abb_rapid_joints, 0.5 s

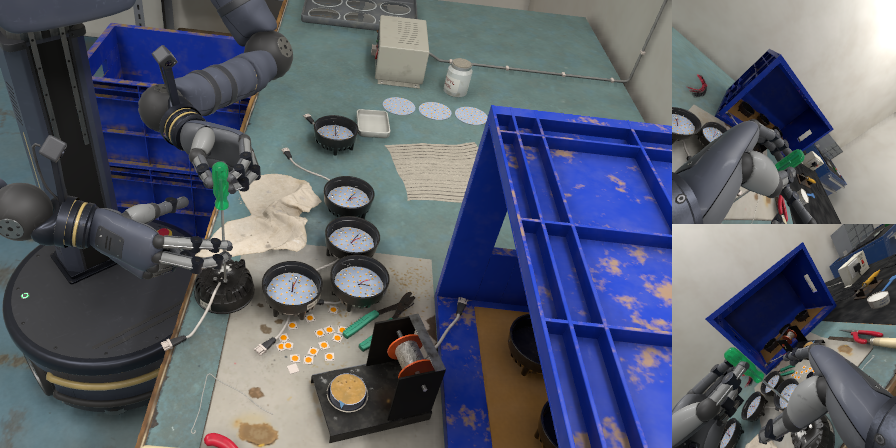R joints 51 46 -78 94 59 3 84, 587 -55 166, 6 96 -27, 100 -6 0, 96, tips 15 -11 123, 24 105 124, 6 106 125, -10 40 66, -21 39 60. L joints 34 17 -68 103 -49 -70 169, 587 -21 231, 79 -61 0, -61 -79 -3, 13, tips 16 -34 123, 23 -63 125, 6 -62 124, -10 -43 55, -22 -42 51. Torso joints 699. Camera 1139 -360 743, -52 53 -67, 65 75 9
T_ROB_R: MoveAbsJ [51.2,46.5,-78.2,94.0,58.9,2.6,83.7], vmax, fine, tool0;
T_ROB_R: g_MoveTo 96.0;
T_ROB_R: Set_thumb [15.2,-11.3,123.1];
T_ROB_R: Set_index [23.7,105.1,124.4];
T_ROB_R: Set_middle [6.2,106.1,125.3];
T_ROB_R: Set_ring [-9.6,39.9,66.3];
T_ROB_R: Set_little [-21.1,38.8,59.8];
T_ROB_L: MoveAbsJ [34.2,16.9,-68.2,103.2,-49.0,-70.2,168.6], vmax, fine, tool0;
T_ROB_L: g_MoveTo 13.4;
T_ROB_L: Set_thumb [15.8,-34.0,123.2];
T_ROB_L: Set_index [23.0,-62.7,124.7];
T_ROB_L: Set_middle [5.5,-62.3,124.1];
T_ROB_L: Set_ring [-10.0,-43.2,55.4];
T_ROB_L: Set_little [-21.8,-41.6,50.7];
Set_torso [699.1];

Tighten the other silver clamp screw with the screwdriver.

T_ROB_R: MoveAbsJ [48.8,44.2,-72.8,95.4,51.3,-13.0,80.4], vmax, fine, tool0;
T_ROB_R: Set_thumb [15.3,-11.6,123.1];
T_ROB_R: Set_index [23.6,106.0,124.5];
T_ROB_R: Set_middle [6.2,106.5,125.2];
T_ROB_R: Set_ring [-9.6,39.8,66.3];
T_ROB_R: Set_little [-20.6,38.9,59.2];
T_ROB_L: MoveAbsJ [34.2,16.9,-68.3,103.1,-48.8,-70.1,168.6], vmax, fine, tool0;
T_ROB_L: g_MoveTo 0.1;
T_ROB_L: Set_thumb [18.6,-61.9,110.6];
T_ROB_L: Set_index [21.4,-49.9,119.9];
T_ROB_L: Set_middle [5.2,-48.8,118.0];
T_ROB_L: Set_ring [-10.1,-43.5,55.2];
T_ROB_L: Set_little [-21.2,-40.8,51.3];
